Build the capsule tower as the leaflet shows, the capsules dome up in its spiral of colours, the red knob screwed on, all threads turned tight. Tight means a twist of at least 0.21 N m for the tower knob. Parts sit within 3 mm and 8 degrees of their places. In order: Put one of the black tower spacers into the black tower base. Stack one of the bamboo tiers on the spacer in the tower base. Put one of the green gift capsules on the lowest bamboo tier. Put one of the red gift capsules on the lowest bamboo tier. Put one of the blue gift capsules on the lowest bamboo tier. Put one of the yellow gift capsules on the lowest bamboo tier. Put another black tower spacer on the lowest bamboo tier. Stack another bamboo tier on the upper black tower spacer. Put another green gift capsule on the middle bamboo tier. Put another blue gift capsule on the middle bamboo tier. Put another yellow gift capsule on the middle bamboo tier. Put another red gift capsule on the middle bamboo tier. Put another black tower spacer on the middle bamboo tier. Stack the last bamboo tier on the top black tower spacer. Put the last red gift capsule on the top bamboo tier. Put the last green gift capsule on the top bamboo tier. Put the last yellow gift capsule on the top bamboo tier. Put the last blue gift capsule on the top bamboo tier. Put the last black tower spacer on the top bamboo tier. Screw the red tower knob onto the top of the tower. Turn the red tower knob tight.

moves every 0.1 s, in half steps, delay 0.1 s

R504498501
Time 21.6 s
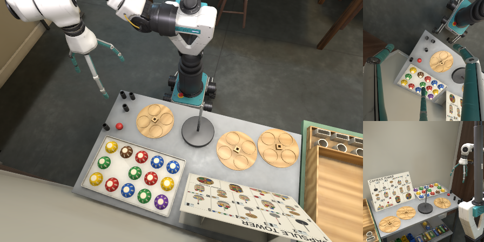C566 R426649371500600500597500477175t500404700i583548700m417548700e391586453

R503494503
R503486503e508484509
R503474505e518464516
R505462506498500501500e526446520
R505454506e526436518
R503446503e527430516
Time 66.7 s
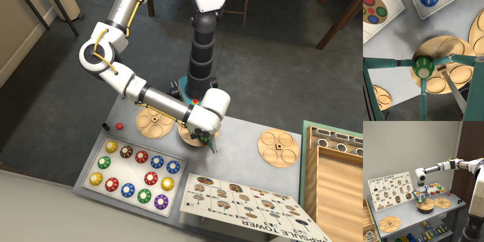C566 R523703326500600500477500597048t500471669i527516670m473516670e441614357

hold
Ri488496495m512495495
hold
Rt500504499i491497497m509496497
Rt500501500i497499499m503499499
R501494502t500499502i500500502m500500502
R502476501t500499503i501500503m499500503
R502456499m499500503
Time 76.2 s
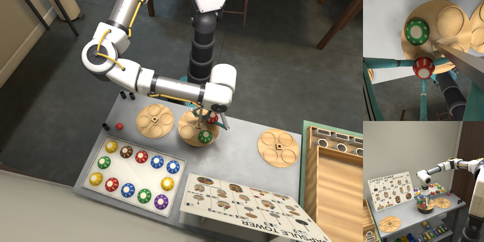C566 R530699345500600500452500588048t500471669i527516669m473516670e443613356

R494524498
hold
R503504503500500500500
hold
R501498502
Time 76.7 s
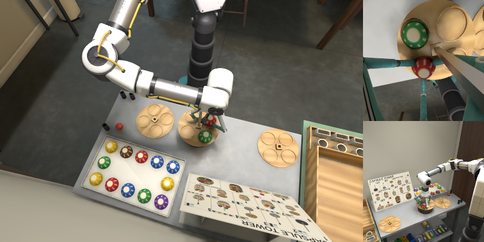C566 R528704344500600499452501588048t500471669i527516669m473516670e442615357

hold
Rt500504499i491496496m509497496
Rt500501500i497499499m503499499
R501494502t500500502i500500502m500500502
R503474503t500499504i501501504m499500504
R503454503
R503442503500504500500i500500501m500500501
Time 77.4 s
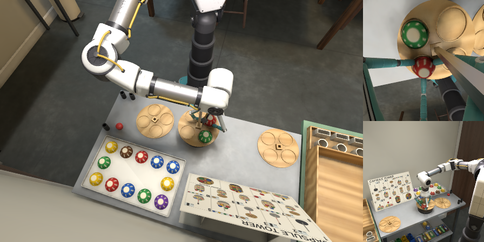C566 R528702344500600499452501588051t500470672i528517672m472516672e442614357

R501442504500508500500t500499500
R496446505500516500500
R493448504500524500500t500499500i499499500m500499500
R487448502500534500500t500500498i499499498m500499498
R482448497500542500500e477474506
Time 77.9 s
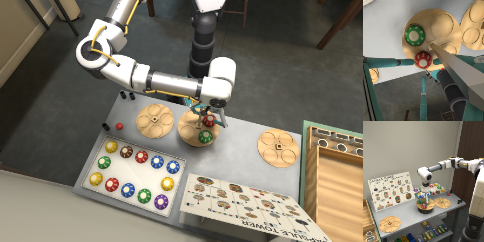C566 R528691345500600499459501591051t500469673i528517673m472516673e440610356

R476454491500546500500t500500498
R470462481500546500500
R463476471502546501500
R460486459500546500500
R453500447500546500500
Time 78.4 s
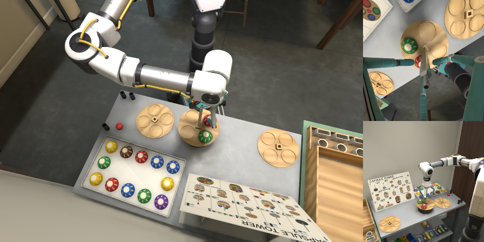C566 R522682342500600499491501600050t500469670i527516671m473515671e435606358

R447512439500546500500
R437528430500546500500
R432542424499546502500
R428556419499544502500
R426562418498540499500
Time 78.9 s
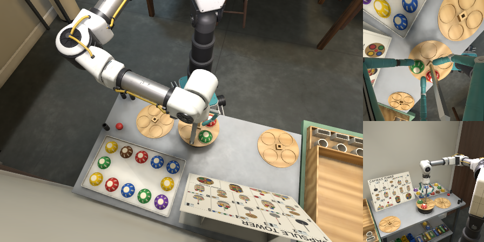C566 R510686328500600500527500596050t500469670i527516671m472515671e428606362

R423568420498538499500
R421568421498536499500
R421568421498534501500
R419562420498532501500
R412554423498532501500
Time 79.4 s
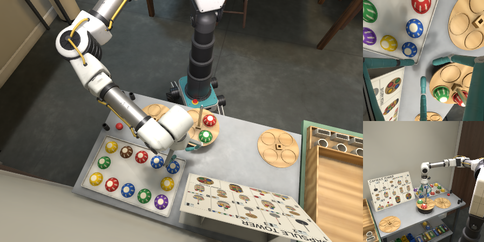C566 R493701309500600500553500585050t500469670i527516671m472515671e426610365

R406542423498534501500
R399528423498536499500
R397512425498540499500
R393494430498542501500
R395482437498544501500
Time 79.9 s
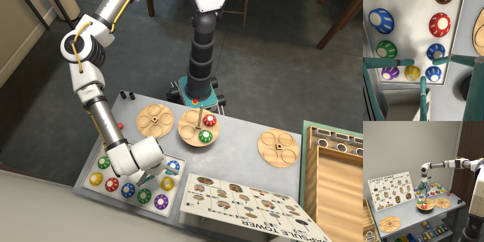C566 R472710291500600501574499568050t500469670i527516671m472515671e427613365

R399474446498546501500
R407476454498546501500
R419482464498544501500
R431488474498540501500
R447496481498532501500
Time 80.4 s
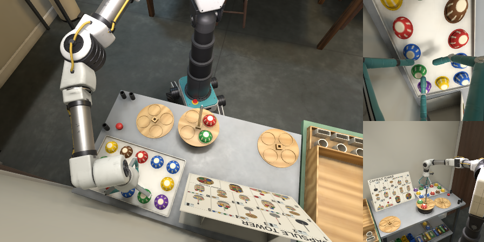C566 R450707279500600500592500539050t500469670i527516671m472515671e429611364

R462500487498524501500
R477508493499514502500
R488514499500508500500
R496514501
hold
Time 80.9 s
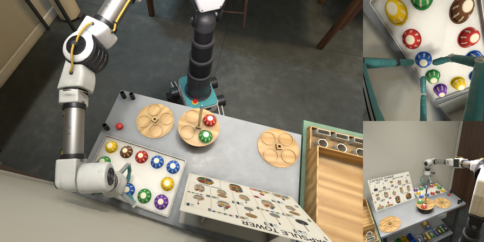C566 R441708275500600500598500522050t500469670i527516671m472515671e431612363

hold
hold
R501498504
hold
R503506505
R505520506499502502500
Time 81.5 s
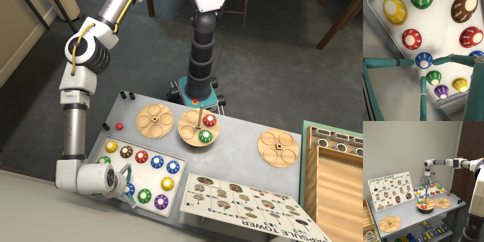C566 R441710275500600500598500522050t500469670i527516671m472515671e431613362

R505536506
R503546505
R503544505
R503536505500500500500
R501526504
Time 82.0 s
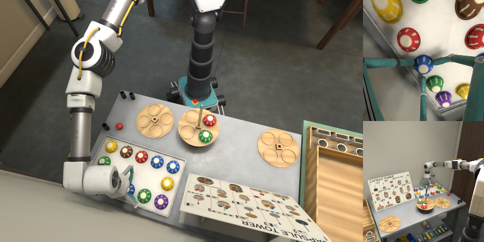C566 R441719276500600500598500521050t500469670i527516671m472515671e436617361

R503516503
R501510502
hold
Rt500502500i499499500m502499500
Rt500505498i495496498m506497498
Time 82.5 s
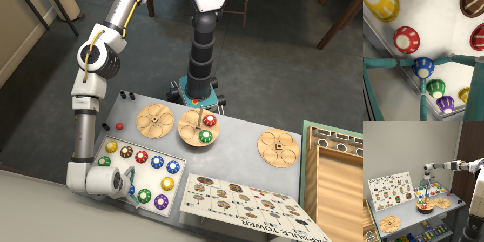C566 R441721276500600500598500521050t500468670i527516670m472516670e438618361

Ri494496498
R503498505
R503490505t500505499i493496499m506496499
R501480504t500506498i492496498m507496498
R501470504i491495497m509495497
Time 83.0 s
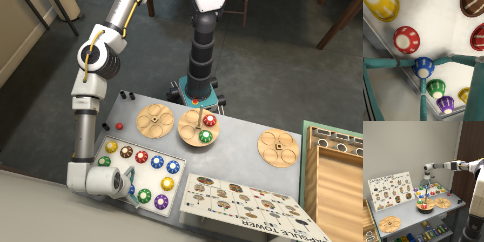C566 R441721276500600500598500521049t500470669i527516670m473515670e437618361

R501472504
R503482505t500507498i490494496m511494496
hold
hold
hold
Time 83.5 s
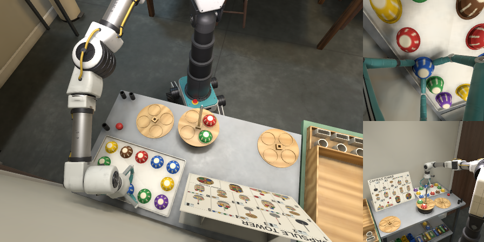C566 R441718276500600500598500521048t500470669i527516670m473515670e435616362

hold
hold
R501494504
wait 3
R503474503
R503454505
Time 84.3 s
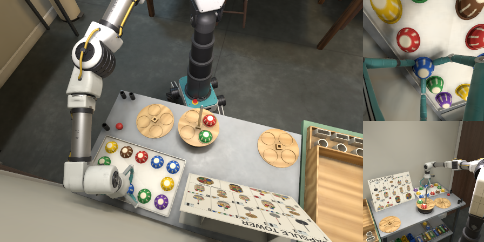C566 R441717276500600500598500521048t500470669i527516670m473515670e435616362

R509442511
R521448523
R542458541
R564466560e455482525
R582470578e451478532
